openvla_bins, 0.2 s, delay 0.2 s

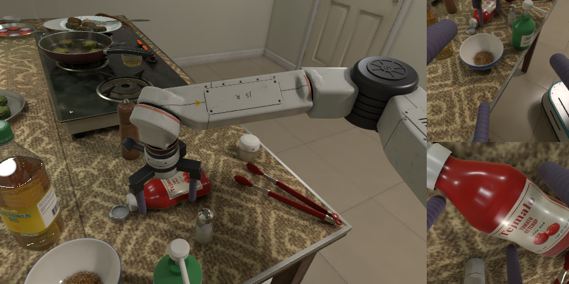R -114 116 684, -9 68 73, -34 -71 62, 116. L -262 208 207, 41 -14 90, 91 18 -38, 116. Camera 553, 9 -80 -60

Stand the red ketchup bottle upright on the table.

128 128 128 128 128 128 255 128 128 128 128 128 128 255
